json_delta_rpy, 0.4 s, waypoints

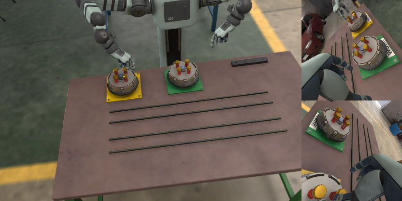R 434 -304 158, -1 0 -100, 50 87 0, 35, tips 12 6 105, 12 72 106, 5 36 62, -9 34 55. L 405 166 210, -1 0 -100, -35 94 0, 42, tips 13 -2 104, 13 -77 105, 5 -37 62, -8 -34 55. Base. Camera 1397 -192 1052, -63 -1 -78, 9 99 -9

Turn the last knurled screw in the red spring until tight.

{"done": true}
